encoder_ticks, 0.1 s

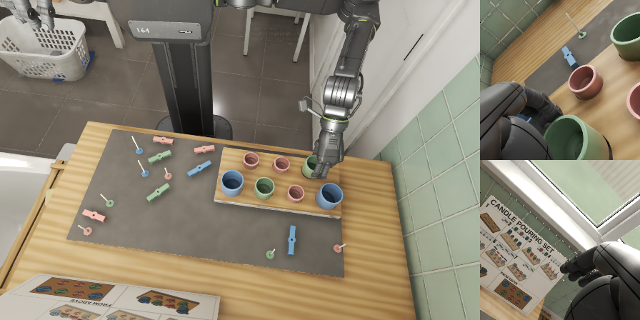R joints 162 5 -126 71 123 -81 61, 492 -25 508, 10 -6 -99, 97 -23 11, 81, tips 13 -10 103, 18 89 104, 3 90 105, -11 90 102, -24 88 86. L joints 106 87 -116 111 72 -46 26, 486 408 76, 0 0 -100, -100 8 0, 43, tips 13 -11 105, 19 -67 105, 5 -65 105, -8 -36 47, -18 -35 42. Torso joints 705. Base. Camera 822 157 713, -48 7 -87, 3 100 6
3887,2103,618,2861,3448,1126,2747,81,13,-10,103,18,89,104,3,90,105,-11,90,102,-24,88,86,3259,3038,724,3306,2863,1525,2347,43,13,-11,105,19,-67,105,5,-65,105,-8,-36,47,-18,-35,42,705,0,0,2048

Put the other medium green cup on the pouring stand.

3887,2103,618,2861,3448,1126,2747,81,13,-10,103,18,89,104,3,89,105,-11,90,102,-24,88,86,3242,3034,715,3301,2848,1548,2357,28,16,-45,95,18,-49,102,4,-48,100,-8,-37,47,-18,-35,42,705,0,0,2048
